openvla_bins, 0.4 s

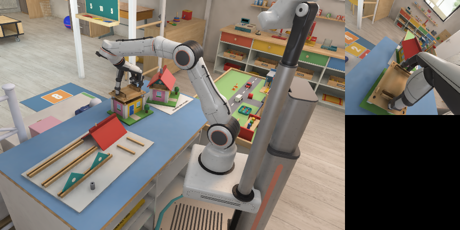R -250 -152 1438, -8 84 53, 62 -38 68, 124, tips 25 -10 176, 37 136 181, 1 135 179, -14 57 94, -31 56 84. Base. Camera 819, 9 -84 -53

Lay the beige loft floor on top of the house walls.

129 131 128 128 131 123 204 128 128 128 128 128 128 128 128 128 128 128 128 128 128 128 128 128 128
